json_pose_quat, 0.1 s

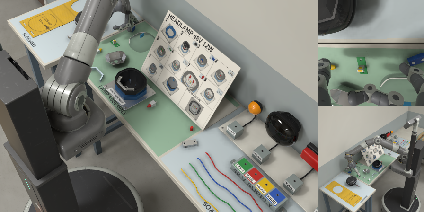R 560 396 45, -19 -9 -98, 97 -18 -17, 138, tips 0 -93 176, 30 121 160, 0 68 178, -30 -24 130. Camera -305 -864 1322, 43 47 -77, 75 -66 1
{"arm": {"position": [0.560, 0.396, 0.045], "rotation": [0.027, -0.762, -0.638, 0.102], "gripper": 0.138, "thumb": [0.000, -0.093, 0.176], "index": [0.030, 0.121, 0.160], "middle": [0.000, 0.068, 0.178], "ring": [-0.030, -0.024, 0.130]}}

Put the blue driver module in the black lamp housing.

{"arm": {"position": [0.561, 0.396, 0.036], "rotation": [0.027, -0.763, -0.638, 0.101], "thumb": [0.000, -0.092, 0.176], "middle": [0.000, 0.069, 0.178]}}
